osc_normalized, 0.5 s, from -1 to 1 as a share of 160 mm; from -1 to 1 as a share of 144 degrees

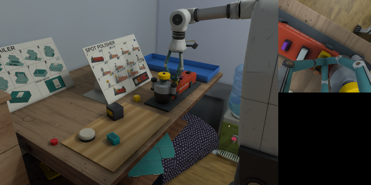R 473 -495 862, 1 0 -100, 0 100 0, 0, tips 0 -4 199, 5 3 199, -5 3 199. Base. Camera -3 468 1297, 53 -73 -44, -81 -59 0

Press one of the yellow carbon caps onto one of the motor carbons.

[0.008, -0.006, 0.114, 0.000, 0.000, 0.000, 0.97, 0.000, -0.126, 0.034, 0.130, 0.070, 0.047, -0.123, 0.070, 0.047, -0.003, -0.001, 0.000]
